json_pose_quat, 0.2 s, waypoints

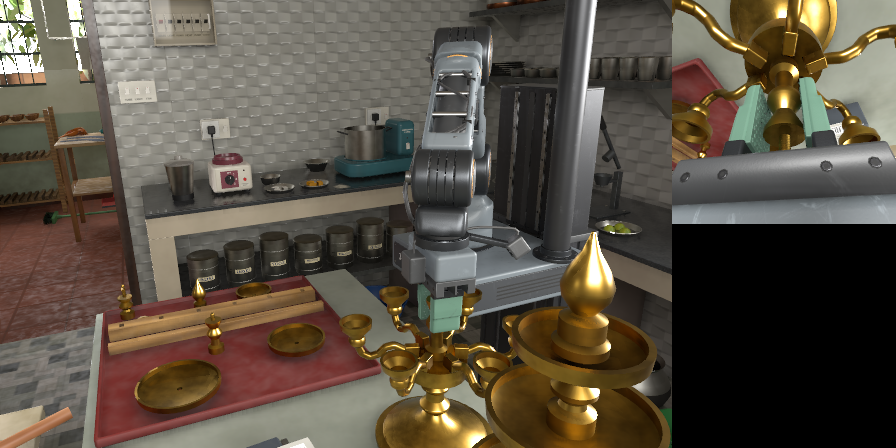R 378 409 194, 1 0 -100, 15 99 0, 28. Base. Camera 727 945 528, -34 -89 -31, -93 37 -3
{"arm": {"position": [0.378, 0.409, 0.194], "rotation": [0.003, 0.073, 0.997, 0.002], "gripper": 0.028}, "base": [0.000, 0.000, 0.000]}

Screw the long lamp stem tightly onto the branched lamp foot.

{"arm": {"position": [0.379, 0.408, 0.193], "rotation": [0.001, 0.528, 0.849, 0.005], "gripper": 0.000}}
